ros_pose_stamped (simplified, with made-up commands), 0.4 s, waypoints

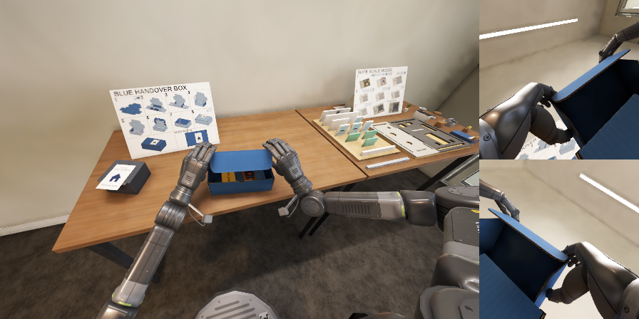R 518 -237 944, 95 25 -16, 9 27 96, 64, tips 15 8 124, 21 87 125, 4 85 126, -13 86 122, -28 88 109. L 544 -28 945, 85 -49 -17, -2 29 -96, 63, tips 16 -7 124, 21 -86 126, 4 -85 125, -13 -86 122, -27 -85 110. Base. Head -14 39. Camera 119 -22 1331, 70 -19 -69, -24 -97 2
right_pose: {position: {x: 0.5177, y: -0.2369, z: 0.9440}, orientation: {x: 0.387, y: 0.656, z: 0.461, w: 0.455}}
right_gripper: {position: 0.0636}
right_thumb: {thumb_x: 0.0155, thumb_y: 0.0076, thumb_z: 0.1244}
right_index: {index_x: 0.0209, index_y: 0.0868, index_z: 0.1253}
right_middle: {middle_x: 0.0043, middle_y: 0.0855, middle_z: 0.1256}
right_ring: {ring_x: -0.0126, ring_y: 0.0859, ring_z: 0.1215}
right_little: {little_x: -0.0277, little_y: 0.0880, little_z: 0.1093}
left_pose: {position: {x: 0.5440, y: -0.0283, z: 0.9452}, orientation: {x: -0.297, y: 0.703, z: -0.514, w: 0.391}}
left_gripper: {position: 0.0634}
left_thumb: {thumb_x: 0.0159, thumb_y: -0.0073, thumb_z: 0.1242}
left_index: {index_x: 0.0208, index_y: -0.0862, index_z: 0.1255}
left_middle: {middle_x: 0.0039, middle_y: -0.0852, middle_z: 0.1253}
left_ring: {ring_x: -0.0125, ring_y: -0.0862, ring_z: 0.1219}
left_little: {little_x: -0.0269, little_y: -0.0848, little_z: 0.1104}
base: {forward: 0.0000, left: 0.0000, turn_left: 0.000}
head: {pan: -0.242, tilt: 0.677}

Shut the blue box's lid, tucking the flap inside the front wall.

right_pose: {position: {x: 0.5182, y: -0.2370, z: 0.9420}, orientation: {x: 0.386, y: 0.656, z: 0.459, w: 0.458}}
right_gripper: {position: 0.0595}
right_thumb: {thumb_x: 0.0160, thumb_y: 0.0117, thumb_z: 0.1244}
right_index: {index_x: 0.0209, index_y: 0.0857, index_z: 0.1257}
right_middle: {middle_x: 0.0043, middle_y: 0.0852, middle_z: 0.1256}
right_ring: {ring_x: -0.0126, ring_y: 0.0819, ring_z: 0.1215}
right_little: {little_x: -0.0277, little_y: 0.0840, little_z: 0.1093}
left_pose: {position: {x: 0.5445, y: -0.0282, z: 0.9435}, orientation: {x: -0.295, y: 0.702, z: -0.516, w: 0.393}}
left_gripper: {position: 0.0619}
left_thumb: {thumb_x: 0.0172, thumb_y: -0.0083, thumb_z: 0.1242}
left_index: {index_x: 0.0208, index_y: -0.0841, index_z: 0.1245}
left_middle: {middle_x: 0.0039, middle_y: -0.0853, middle_z: 0.1253}
left_ring: {ring_x: -0.0125, ring_y: -0.0867, ring_z: 0.1219}
left_little: {little_x: -0.0275, little_y: -0.0882, little_z: 0.1091}
